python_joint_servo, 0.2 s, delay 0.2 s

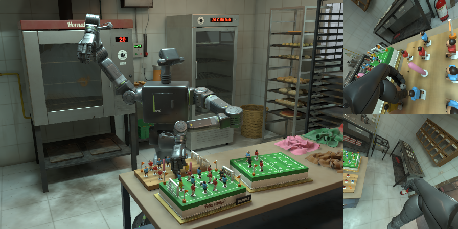R joints 1 142 38 71 -50 91 -165, 377 -335 590, 0 0 -100, 100 0 0, 96, tips 15 -12 123, 21 106 124, 4 106 125, -13 107 122, -28 104 102. L joints 81 38 -93 110 41 -75 65, 502 124 44, 3 17 -99, -98 20 0, 13, tips 15 -32 125, 24 -61 125, 7 -60 126, -10 -40 66, -21 -39 59. Torso joints 290. Base. Camera 1995 283 756, -96 -12 -26, -12 99 -1
right.servo_j([0.016, 2.484, 0.657, 1.246, -0.864, 1.581, -2.875])
right.gripper.move(0.096)
right.move_thumb(0.015, -0.012, 0.123)
right.move_index(0.021, 0.106, 0.124)
right.move_middle(0.004, 0.106, 0.125)
right.move_ring(-0.013, 0.107, 0.122)
right.move_little(-0.028, 0.104, 0.102)
left.servo_j([1.417, 0.659, -1.623, 1.912, 0.708, -1.312, 1.135])
left.gripper.move(0.013)
left.move_thumb(0.015, -0.032, 0.125)
left.move_index(0.024, -0.061, 0.125)
left.move_middle(0.007, -0.060, 0.126)
left.move_ring(-0.010, -0.040, 0.066)
left.move_little(-0.021, -0.039, 0.059)
torso.move(0.290)
base.move(0.000, 0.000, 0.000)

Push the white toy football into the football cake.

left.servo_j([1.415, 0.661, -1.624, 1.913, 0.706, -1.310, 1.135])
left.gripper.move(0.000)
left.move_thumb(0.016, -0.039, 0.122)
left.move_index(0.023, -0.057, 0.124)
left.move_middle(0.006, -0.055, 0.123)
left.move_ring(-0.010, -0.041, 0.065)
left.move_little(-0.021, -0.039, 0.058)
base.move(0.000, 0.000, -0.001)
